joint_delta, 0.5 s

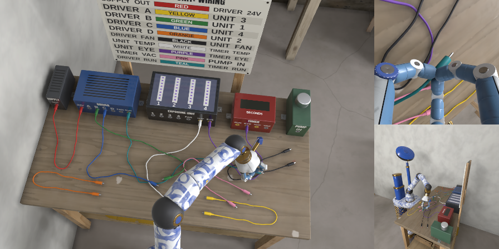R joints -16 33 -52 85 5 62 121, 518 -265 73, -2 -41 -91, -88 -43 21, 1, tips 0 -9 133, 5 3 130, -8 6 133. Torso joints 368. Base. Camera 46 -51 1478, 41 4 -91, 12 -99 0

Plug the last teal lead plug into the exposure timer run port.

R621467652423567535136499t500508494i492495494m510492491 B500500500
